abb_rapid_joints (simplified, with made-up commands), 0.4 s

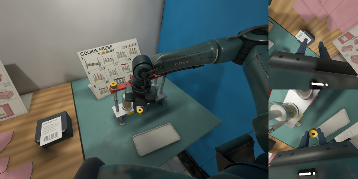R joints 104 43 -108 120 -86 77 -80, 382 -147 134, 1 0 -100, -42 -91 0, 28. L joints 116 64 -95 99 -75 106 -11, 431 340 296, 0 0 -100, 74 67 0, 39. Torso joints 377. Base. Head -19 41. Camera 109 -28 512, 71 -24 -66, -33 -95 0
T_ROB_R: MoveAbsJ [104.1,42.6,-108.0,119.9,-85.5,77.5,-79.8], v10, fine, tool0;
T_ROB_R: g_MoveTo 28.3;
T_ROB_L: MoveAbsJ [116.0,63.9,-95.3,99.5,-75.5,105.6,-10.6], v10, fine, tool0;
T_ROB_L: g_MoveTo 39.3;
Set_torso [376.7];
Set_base [0.0,0.0,0.0];
Set_head [-19.0,41.3];

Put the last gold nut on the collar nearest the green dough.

T_ROB_R: MoveAbsJ [110.2,54.5,-106.5,114.9,-79.9,85.3,-107.4], v300, fine, tool0;
T_ROB_R: g_MoveTo 22.3;
T_ROB_L: MoveAbsJ [116.0,63.8,-95.3,99.4,-75.5,105.6,-10.6], v10, fine, tool0;
Set_base [0.0,-0.2,0.0];
Set_head [-19.2,41.3];
